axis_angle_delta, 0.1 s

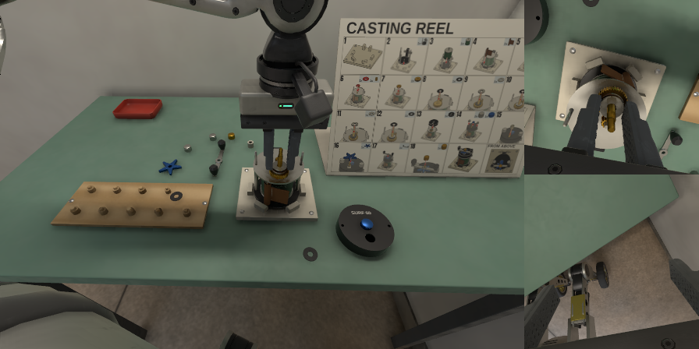R 400 -357 1075, 0 0 -100, 0 -100 0, 110. L 372 102 967, -2 -1 -100, -36 93 0, 23. Base. Head 22 45. Camera 115 30 1202, 65 26 -71, 37 -93 0

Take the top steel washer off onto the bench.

left position: 0.0 0.0 0.3; gripper: 1.3
base: 0.0 0.0 0.0
